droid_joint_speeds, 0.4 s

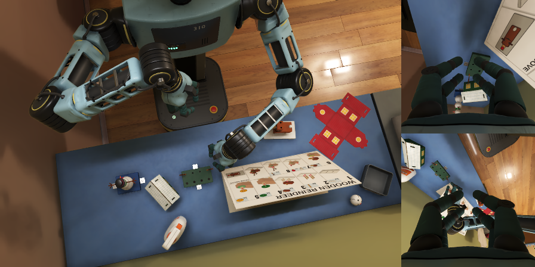R joints 103 33 -61 120 111 -101 -56, 328 -38 1117, 12 23 -97, -86 50 1, 15, tips 18 -15 131, 19 16 131, -19 16 131, -19 -15 131. L joints 54 24 -56 97 -116 95 72, 475 36 857, 3 -24 -97, 98 22 -3, 18, tips 18 17 131, 19 -17 131, -19 -17 132, -19 17 131. Torso joints 642. Base. Camera 557 -49 1869, -18 4 -98, 19 98 0

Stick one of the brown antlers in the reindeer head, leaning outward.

[0.00, 0.00, 0.00, 0.00, 0.00, 0.00, 0.00, 0.86, 0.000, 0.000, 0.000, 0.000, 0.000, 0.000, 0.000, 0.000, 0.000, 0.000, 0.000, 0.000, 0.10, -0.39, -0.15, -0.66, -0.02, -0.26, -0.58, 0.85, 0.000, -0.003, 0.000, 0.000, 0.004, -0.001, 0.000, 0.003, -0.001, 0.000, -0.003, -0.001, 0.000, 0.000, 0.000, 0.000]
